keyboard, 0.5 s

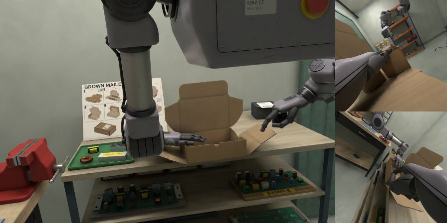R 375 317 828, -21 98 2, -97 -21 11, 0, tips 33 78 95, 26 110 121, 5 40 64, -11 37 59, -27 37 54. L 30 416 879, 46 89 -6, -89 45 -12, 29, tips 56 -104 74, 30 -143 97, 5 -153 102, -20 -144 97, -44 -122 85. Base. Camera 1268, -2 25 97, 100 8 0

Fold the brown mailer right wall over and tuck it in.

R> a1 f1 s1 L> z2 thumb -1 -1 0 little -1 -1 -2
